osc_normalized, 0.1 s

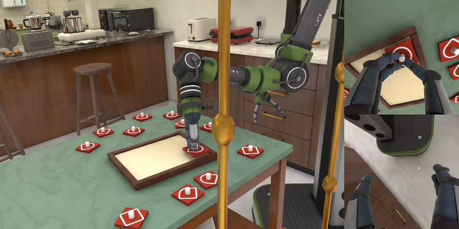R 128 -356 611, -29 33 -90, 96 9 -28, 126, tips 0 -75 146, 12 74 147, -12 74 147. L 516 442 862, 0 -3 -100, -11 99 -3, 3, tips 0 12 145, 12 -11 147, -12 -5 145. Base. Camera 480 1286 1293, 10 -93 -36, -99 -8 -7

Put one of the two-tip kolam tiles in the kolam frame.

[0.000, 0.000, 0.000, 0.000, 0.000, 0.000, -1.00, 0.000, 0.000, 0.000, 0.000, 0.000, 0.000, 0.000, 0.000, 0.000, -0.005, -0.001, -0.011, 0.000, 0.000, 0.000, 1.00, 0.000, 0.000, 0.000, 0.000, 0.000, 0.000, 0.000, 0.000, 0.000, 0.000, 0.000, 0.000]
